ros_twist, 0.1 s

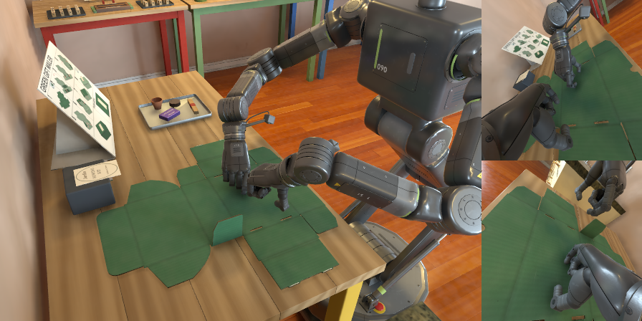R 496 -73 779, 0 0 -100, 36 93 0, 30, tips 16 16 107, 16 78 108, 6 44 75, -10 40 66, -21 39 60. L 509 89 864, 4 -8 -100, -33 94 -9, 29, tips 16 -16 107, 16 -77 108, 6 -43 74, -10 -40 66, -21 -39 60. Base. Camera 855 657 1463, -35 -73 -59, -90 44 -1

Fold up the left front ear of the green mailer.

right_twist: {linear: {x: -0.003, y: 0.004, z: 0.002}, angular: {x: 0.00, y: 0.00, z: 0.00}}
right_gripper: {position: 0.031}
right_thumb: {thumb_x: 0.000, thumb_y: 0.000, thumb_z: 0.000}
right_index: {index_x: 0.000, index_y: 0.000, index_z: 0.000}
right_middle: {middle_x: 0.000, middle_y: 0.000, middle_z: 0.000}
right_ring: {ring_x: 0.000, ring_y: 0.000, ring_z: 0.000}
right_little: {little_x: 0.000, little_y: 0.000, little_z: 0.000}
left_twist: {linear: {x: -0.175, y: 0.136, z: -0.014}, angular: {x: 0.00, y: 0.00, z: 0.00}}
left_gripper: {position: 0.029}
left_thumb: {thumb_x: 0.000, thumb_y: 0.000, thumb_z: 0.000}
left_index: {index_x: 0.000, index_y: 0.000, index_z: 0.000}
left_middle: {middle_x: 0.000, middle_y: 0.000, middle_z: 0.000}
left_ring: {ring_x: 0.000, ring_y: 0.000, ring_z: 0.000}
left_little: {little_x: 0.000, little_y: 0.000, little_z: 0.000}
cmd_vel: {linear: {x: 0.000, y: 0.000}, angular: {z: 0.00}}
